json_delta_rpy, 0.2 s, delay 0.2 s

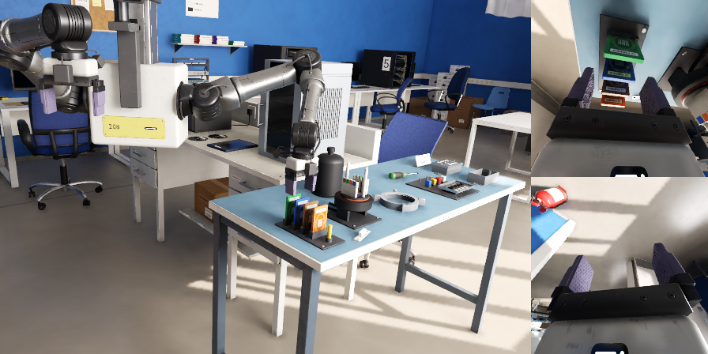R 591 31 418, 0 0 -100, 0 100 0, 94. L 217 561 136, 0 0 -100, -64 76 0, 72. Base. Camera 1516 450 575, -95 0 -30, -2 100 5

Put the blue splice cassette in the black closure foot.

{"left": {"position": {"x": 0.0, "y": 0.0, "z": -4.3}}}
